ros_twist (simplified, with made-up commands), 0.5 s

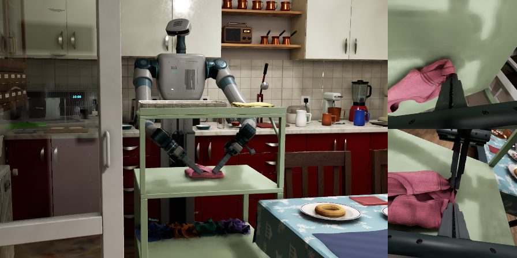R 754 -26 842, 13 74 -66, 98 1 20, 3. L 753 54 842, 15 -67 -73, 98 0 20, 3. Base. Camera 2793 -467 1301, -97 20 -12, 20 98 1

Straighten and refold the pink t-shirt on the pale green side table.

right_twist: {linear: {x: 0.029, y: 0.000, z: -0.014}, angular: {x: -0.01, y: -0.08, z: -0.01}}
right_gripper: {position: 0.000}
left_twist: {linear: {x: 0.029, y: 0.000, z: -0.015}, angular: {x: 0.00, y: -0.06, z: 0.01}}
left_gripper: {position: 0.000}
cmd_vel: {linear: {x: 0.000, y: 0.000}, angular: {z: 0.000}}
